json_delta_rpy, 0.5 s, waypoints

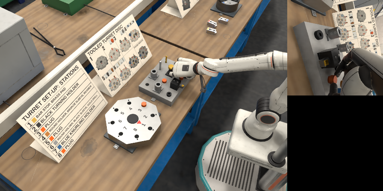R 556 -73 59, 12 -54 -83, 98 20 1, 9, tips 25 44 154, 25 86 156, 9 61 92, -14 58 83, -30 58 75. Base. Camera 329 1000 1223, 25 -57 -78, -92 -40 -1

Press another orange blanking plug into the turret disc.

{"arm": {"position": {"x": 16.9, "y": 25.8, "z": 60.1}, "rotation": {"roll": 0.0, "pitch": -0.1, "yaw": 2.5}, "grip": 0.00, "thumb": {"thumb_x": 1.0, "thumb_y": 9.7, "thumb_z": -4.0}, "index": {"index_x": 2.0, "index_y": -9.3, "index_z": -4.2}, "middle": {"middle_x": 0.0, "middle_y": 2.9, "middle_z": -3.4}, "ring": {"ring_x": -0.6, "ring_y": 2.4, "ring_z": -4.1}, "little": {"little_x": -0.4, "little_y": 1.4, "little_z": -2.7}}, "base": {"forward": -0.2, "left": -0.2, "turn_left": 0.0}}
